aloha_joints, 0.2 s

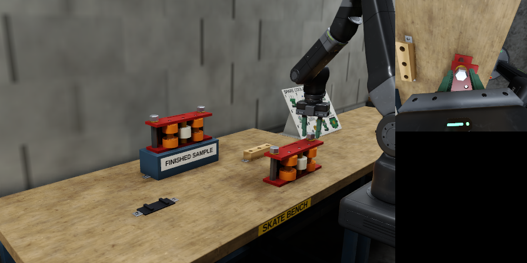R joints 14 31 102 0 47 60, 441 -164 129, 0 0 -100, -96 -28 0, 39. Torso joints 510. Base. Camera -263 1031 504, 72 -64 -26, -67 -74 -1
[0.246, 0.542, 1.780, -0.006, 0.818, 1.046, 0.35, 0.510, 0.000, 0.000, 0.000]

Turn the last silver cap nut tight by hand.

[0.249, 0.543, 1.779, -0.005, 0.817, 0.590, 0.35, 0.510, 0.000, 0.000, 0.000]
